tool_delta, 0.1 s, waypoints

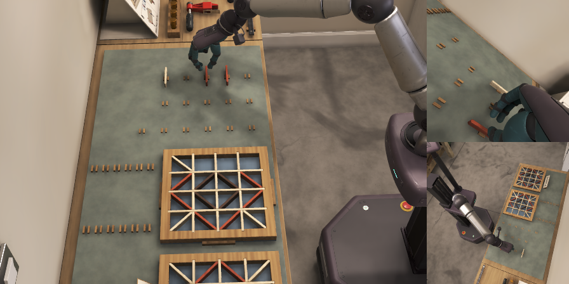R -45 1184 1292, -4 100 0, -100 -4 -4, 13, tips 15 33 124, 23 61 125, 6 61 125, -10 40 66, -21 39 59. Base. Camera 1254, -1 77 64, 100 2 0

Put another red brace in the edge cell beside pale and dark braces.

R496499502500500500499t500500500i500500500m500500500r500500499l501500499 B500499500
